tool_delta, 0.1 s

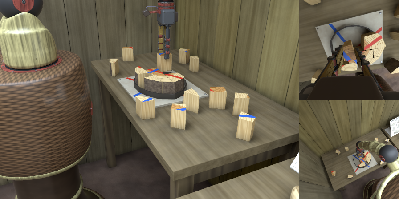R 60 344 1136, 0 100 0, 22 0 -97, 36. Base. Camera 497, -1 44 90, 100 1 0

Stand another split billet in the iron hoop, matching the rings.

R500500526500500500496 B500500500
